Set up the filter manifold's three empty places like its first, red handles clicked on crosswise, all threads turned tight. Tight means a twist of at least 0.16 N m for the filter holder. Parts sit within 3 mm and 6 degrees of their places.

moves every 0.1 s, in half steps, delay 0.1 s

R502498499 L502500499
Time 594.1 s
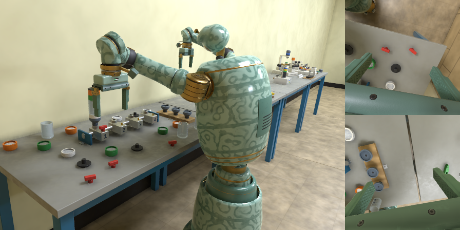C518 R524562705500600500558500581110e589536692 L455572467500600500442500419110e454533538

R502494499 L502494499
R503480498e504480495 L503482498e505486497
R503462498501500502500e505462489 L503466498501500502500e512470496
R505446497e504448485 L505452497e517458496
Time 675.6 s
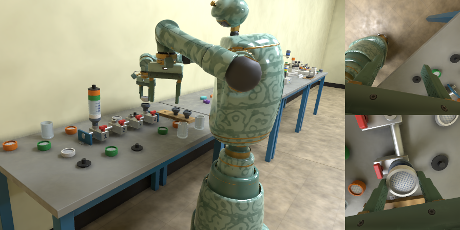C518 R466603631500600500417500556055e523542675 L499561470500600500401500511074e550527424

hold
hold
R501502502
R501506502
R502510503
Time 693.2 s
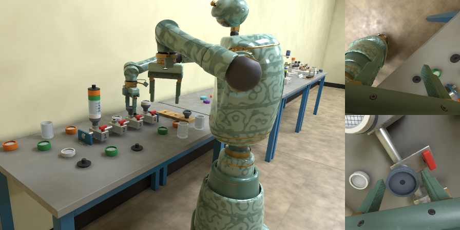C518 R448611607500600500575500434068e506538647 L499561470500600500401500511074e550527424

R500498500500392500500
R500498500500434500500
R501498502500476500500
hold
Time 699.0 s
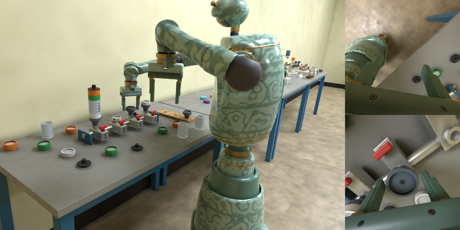C518 R448611607500600500424500434068e507544648 L499561470500600500401500511074e550527424

R500498500498380501500
R502500499498382501500
R500498500500382500500
R500498500500380500500
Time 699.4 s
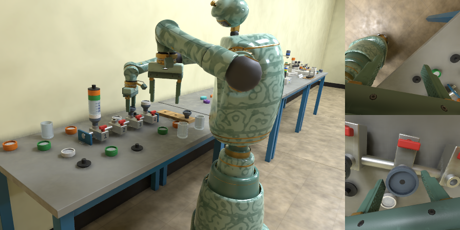C518 R448611607500600500511500401068e506541647 L499561470500600500401500511074e550527424

R500498500500380500500
R503498500498380501500
R503500500498380501500
R500498500500380500500
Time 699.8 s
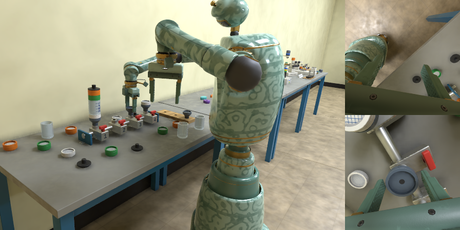C518 R448611607500600500583500444068e506538647 L499561470500600500401500511074e550527424

R499498498500382500500
R500498500500414500500
R501500502500462500500
hold
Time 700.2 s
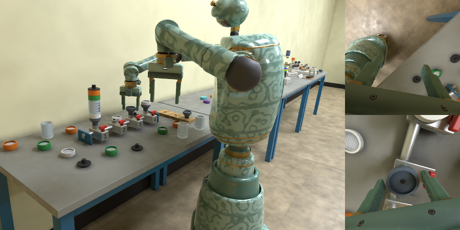C518 R448611607500600500600500490068e505536647 L499561470500600500401500511074e550527424

R500500500500500500500
R500498500
R503498500500500500482
hold
hold
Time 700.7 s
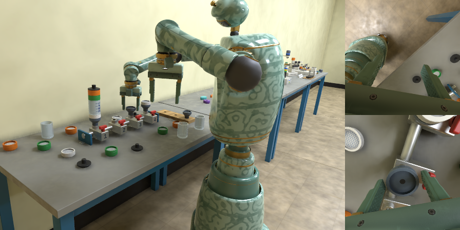C518 R448611607500600500600500490055e505536647 L499561470500600500401500511074e550527424

hold
R500500500500502500500
R500500500500532500495
R500500500500574500500
R500500500500600500500e503516505
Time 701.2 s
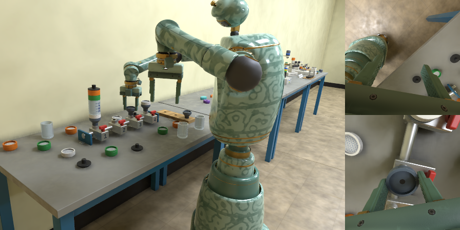C518 R448611607500600500590500457055e506537647 L499561470500600500401500511074e550527424

R500500500500608500500
R500500500500608500500
R500500500500608500500
R502500499500608500500
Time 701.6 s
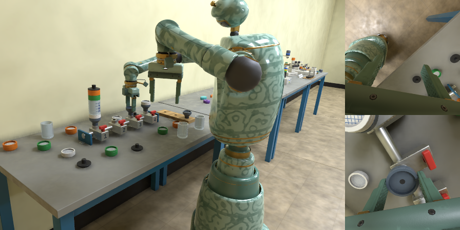C518 R448611607500600500534500406055e506540647 L499561470500600500401500511074e550527424

R502500499500610500500
R502500499500610500500
R502500499500608500500
R502500499502608499500
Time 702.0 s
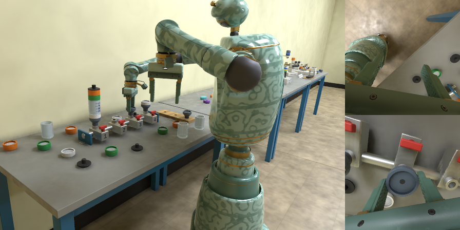C518 R448611607500600500467500406055e507542648 L499561470500600500401500511074e550527424

R502500499502608499500
R502500499502608499500
R502500499502610499500
R502500499500610497500e504522495
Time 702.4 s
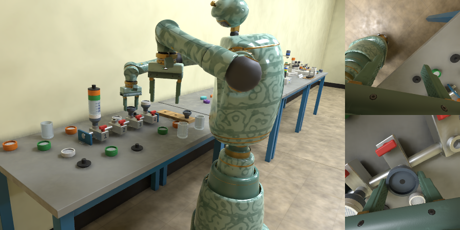C518 R448611607499600500410499457055e507545648 L499561470500600500401500511074e550527424

R502500499500608497500
R502500499499608498500
R502500499499608498500
R502500499499608498500
